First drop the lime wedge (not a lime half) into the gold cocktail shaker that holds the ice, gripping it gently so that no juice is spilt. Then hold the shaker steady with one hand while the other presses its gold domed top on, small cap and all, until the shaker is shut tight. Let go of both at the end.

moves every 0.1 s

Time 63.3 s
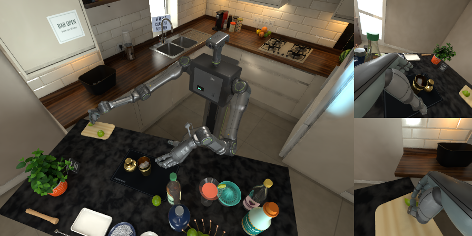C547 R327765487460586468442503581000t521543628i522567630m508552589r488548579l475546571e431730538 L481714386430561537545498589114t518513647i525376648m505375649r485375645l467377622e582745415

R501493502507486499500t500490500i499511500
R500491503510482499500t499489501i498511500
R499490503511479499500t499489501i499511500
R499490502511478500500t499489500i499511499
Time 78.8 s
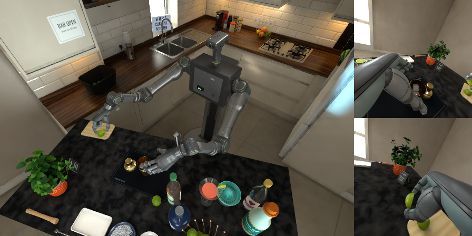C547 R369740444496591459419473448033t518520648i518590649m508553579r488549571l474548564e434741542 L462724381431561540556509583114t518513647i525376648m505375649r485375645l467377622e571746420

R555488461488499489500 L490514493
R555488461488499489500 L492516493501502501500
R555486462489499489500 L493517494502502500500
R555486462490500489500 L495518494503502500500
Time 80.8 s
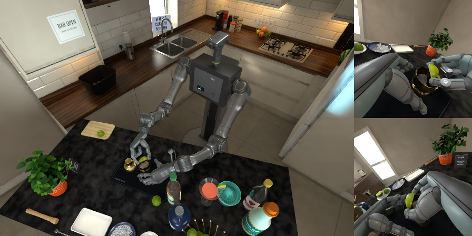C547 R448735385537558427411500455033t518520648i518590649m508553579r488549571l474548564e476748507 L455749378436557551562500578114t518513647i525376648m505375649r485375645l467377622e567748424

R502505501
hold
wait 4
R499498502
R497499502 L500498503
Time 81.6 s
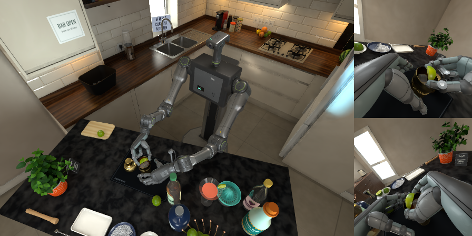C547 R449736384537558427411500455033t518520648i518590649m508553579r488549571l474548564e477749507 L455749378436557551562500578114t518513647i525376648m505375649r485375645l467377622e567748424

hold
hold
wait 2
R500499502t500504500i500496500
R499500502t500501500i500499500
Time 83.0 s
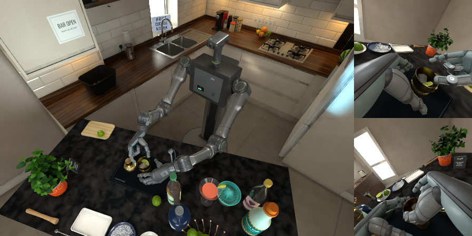C547 R446731386537557427410501455045t517513648i517598650m508552582r488548573l474548566e474746507 L455749378436557551562500578114t518513647i525376648m505375649r485375645l467377622e567748424

R451492535499501493500t500489500i500510500m500500505r500499504
R448505537t500489500i500511500m500500503l500500502
R448519536499499501500t500489500i500511500r500500502
R451527532499499506500t500489500i500511500m500500501r500500502l500500502
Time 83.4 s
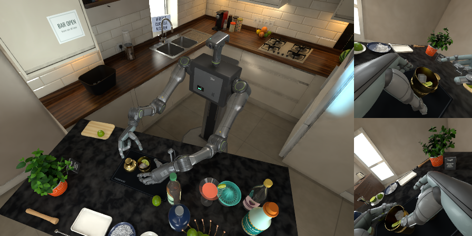C547 R427732398539555426410505456069t517496648i517615650m508552587r488547577l474548569e461747516 L455749378436557551562500578114t518513647i525376648m505375649r485375645l467377622e567748424

R459530526500500508500r500501502
R467529521500501507500t501498500l501499501
R478524515
R485519511500500501500
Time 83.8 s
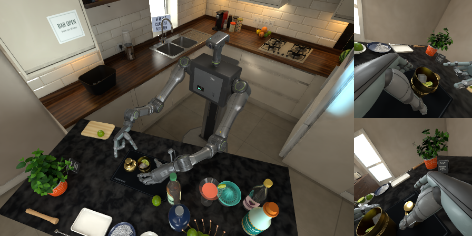C547 R417741404535557426410499456076t518492648i517620649m508552588r488548579l475547570e456752523 L455749378436557551562500578114t518513647i525376648m505375649r485375645l467377622e567748424

R491514507l500499501
R495509505501500499500
R498504503500500499500
hold
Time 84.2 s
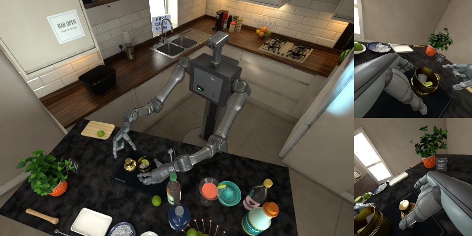C547 R415745405536557426410500456076t518492648i517620649m508552588r488548579l474546571e455754526 L455749378436557551562500578114t518513647i525376648m505375649r485375645l467377622e567748424

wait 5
R502499500
hold
hold
hold
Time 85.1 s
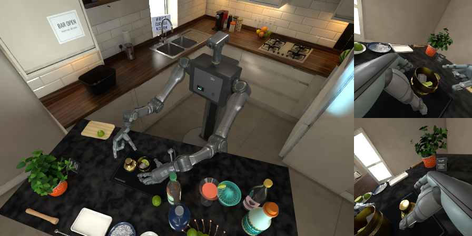C547 R415745405536557426410500456076t518492648i517620649m508552588r488548579l474546571e456754525 L455749378436557551562500578114t518513647i525376648m505375649r485375645l467377622e567748424

hold
Ri501500500m500500501
Rt500499500i503502500m499501514
Rt500497499i507503500m498512538
Rt500496499i508504500m499546555
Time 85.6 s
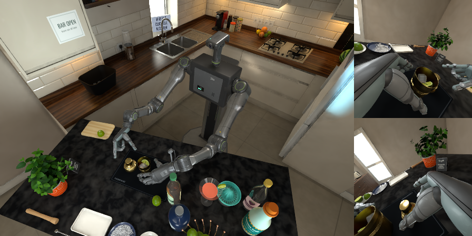C547 R415745405536557426410500456082t518490648i523622649m506558618r488548579l474546571e456754525 L455749378436557551562500578114t518513647i525376648m505375649r485375645l467377622e567748424

Rt500496499i507502500m501568543
Rm502549519
Rm501528502
Rm500511499
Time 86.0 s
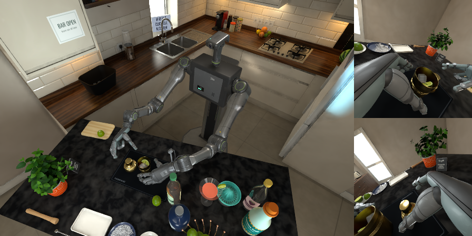C547 R415745405536557426410500456114t518487647i528624649m507620650r488548579l474546571e456754525 L455749378436557551562500578114t518513647i525376648m505375649r485375645l467377622e567748424

Ri500501500
R501500500t500503501i500495501m500494500 L499500503t500497501i500503501m500503500r500503500l500502501
R503504497t500507501i500491501m500489500 L497503505t500493501i500507501m500507500r500507500l500505503
R505508493t500510501i500490500m500488500 L493506508t500490501i500510501m500510500r500510500l500507504
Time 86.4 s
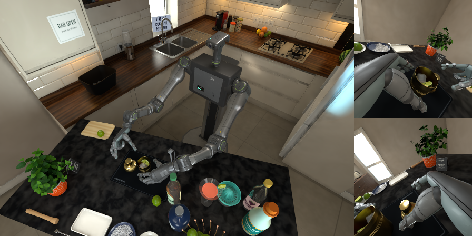C547 R415746405536557426410500456105t518493648i528615651m507615649r488548579l474546571e456754525 L454750379436557551562500578108t518507648i525382650m505381649r485380645l467381624e567748424

R508513489t500510500i500493499m500490500 L490509511t500495500i500504500m500505500r500505500
R509516486t500510500i500494499m500490500 L488510512t500497499i500502499m500504500r500504500l500502501
R510518484t500510500i500492500m500490500 L489510512t500492501i500503500m500503500l501500500
R509517485t500510500i500491500m500490500 L491508511t500499500i500499500m500501500r500501500l500499500
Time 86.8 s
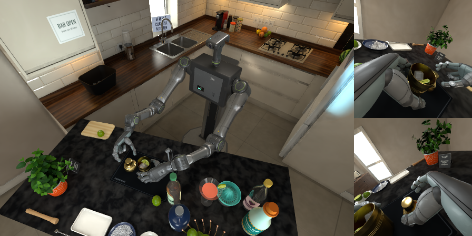C547 R417750400536557426410500456083t518504648i528607649m507603649r488548579l474546571e459754523 L451753381436557551562500578097t518501648i525387649m505386649r485385645l467385626e565750427

R508515488t500511500i500490500m500495500 L494506509i500499500
R507512491t499500500i500501500m500499500 L495504507i500500499
R505509493t500504500i500499500m500496500r500500498l501500498 L497502505i500501500
R504506495t500501500i500497500m500498500r500499500l501500500 L498500504
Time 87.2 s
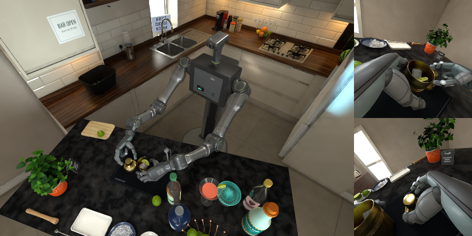C547 R419755396536557426410500456071t518511648i528602650m507598649r488548578l474546570e461754521 L449755384436557551562500578098t518502648i525386649m505386649r485385645l467386627e563751429

R504504497t500504500i500497500r500500501
R503502499t500500499i500501500r500500501l500500501
Rt500504500i500500499m500498500r500501499l500500499
Rt500501500i500499500m500501500r500501500l500500501
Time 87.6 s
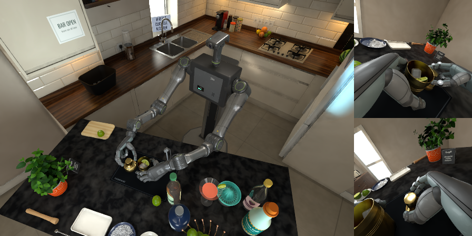C547 R420756395536557426410500456064t518515648i528599649m507595649r488548578l475546570e462754520 L449755384436557551562500578098t518502648i525386649m505386649r485385645l467386627e563751429

Rt500502500i500499500m501500500r499500500l501500500
Rt500499500i500498500m500501500r500500501l500500501
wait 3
L501499501
hold
hold
R500500501t500504500i501497500m500496500 L501499501t500497500i500502500m500504500r500504500l500504502
R499501501t500505500i501495500m500495500 Lt500495500i500504500m500505500r500505500l500505502
